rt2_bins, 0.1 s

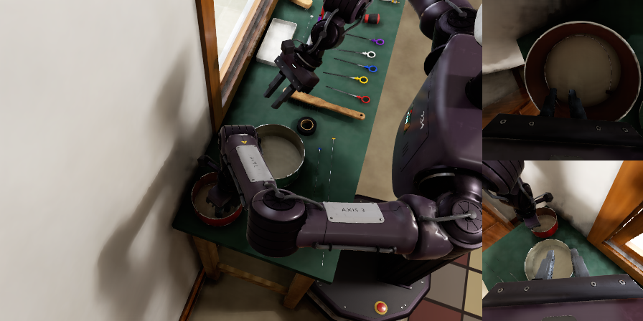R 450 -90 236, 47 48 -74, 71 -70 0, 30. L 517 165 32, 11 26 -96, -43 -86 -28, 22. Camera 355 539 1103, 13 -45 -89, -96 -27 -1

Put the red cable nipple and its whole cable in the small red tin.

0 128 128 128 128 128 128 186 128 127 137 128 128 128 204
